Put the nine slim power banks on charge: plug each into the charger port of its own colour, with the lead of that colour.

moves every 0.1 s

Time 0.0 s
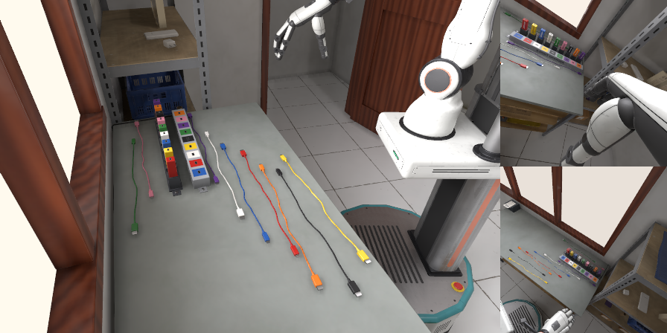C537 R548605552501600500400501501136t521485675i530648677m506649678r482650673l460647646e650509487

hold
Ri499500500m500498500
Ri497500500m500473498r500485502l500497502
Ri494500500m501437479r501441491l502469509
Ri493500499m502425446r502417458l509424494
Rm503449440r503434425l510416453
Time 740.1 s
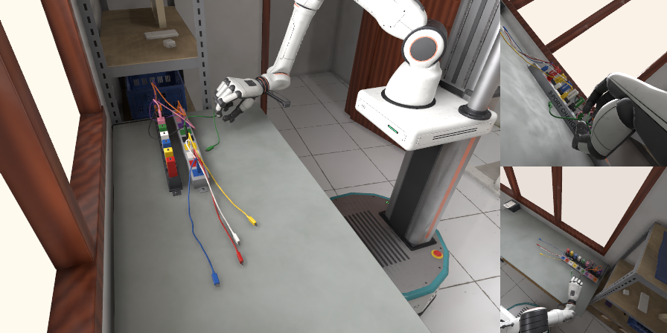C537 R475649514431565469461430440009t524545655i525588657m509561605r486557594l470555585e565533541

hold
R501499499501498501500
R499501498502494501500
R497503496504490502500
R496504496505488502500
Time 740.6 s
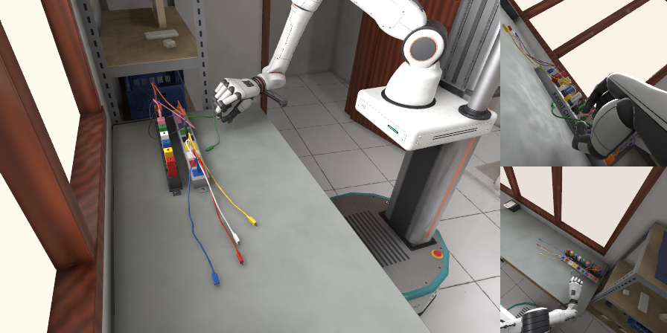C537 R474650513433565465470432433009t524545655i525588657m509561605r486557594l470555585e564535542

R497504496505487501500
R497503496505487501500
R496503495504489501500
R495505494502493501500
R494506494
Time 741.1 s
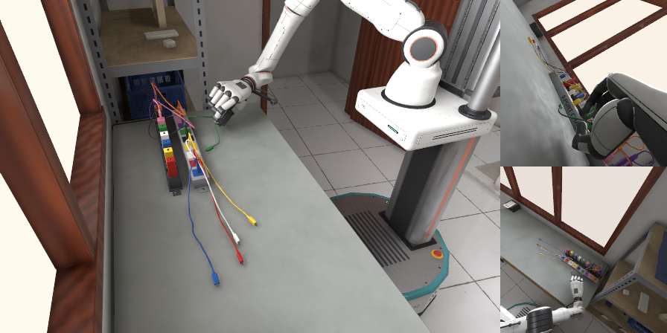C537 R471652510439567457484436424009t524545655i525588657m509561605r486557594l470555585e561541542

R494507494
R494506495
R497504497
hold
hold
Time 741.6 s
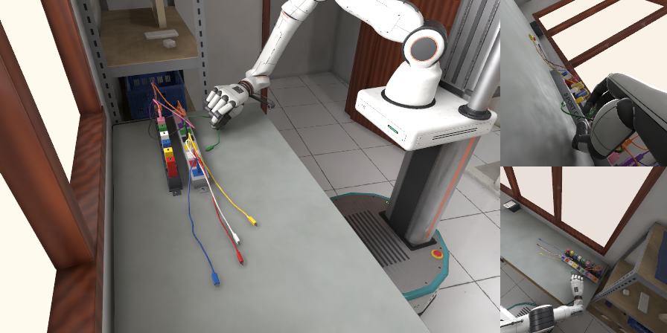C537 R469656508439566457484436425009t524545655i525588657m509561605r486557594l470555585e559544541

Rt500503500i500497500
Rt500505500i500495500
Ri500495500
Rt500503500i501494500
Rt500503500i501494500
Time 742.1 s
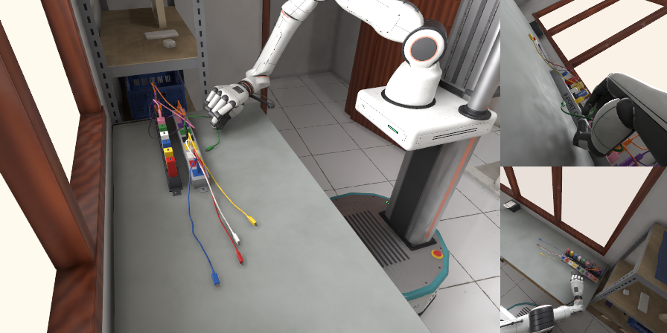C537 R469655508439566457484436425000t525550655i526582657m509561605r486557594l470555585e559544541

Rt500503500i501494500
Rt500504500i500494500
Rt500504500i500494500
R501498499t500504500i501494499
R503493498t500505499i501494498
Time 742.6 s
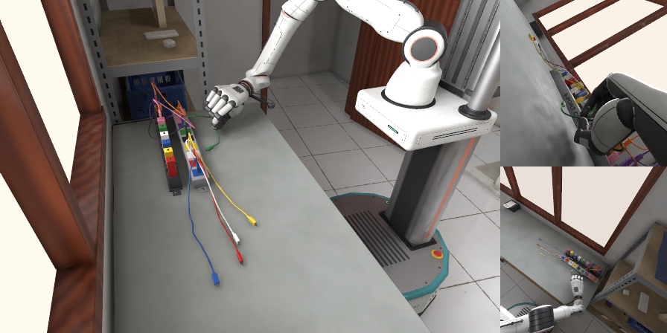C537 R469655508439566457484436425000t525554656i527575658m509561605r486557594l470555585e559544541

R506487497t500506499
R509480494t500503498i501497498
R513476490t500507496i501492495m500501497r500501497l501501497
R516474487t501510494i502489493m500499495r500500496l501501496
R518475485t501511494i502488493m500500495r500500496
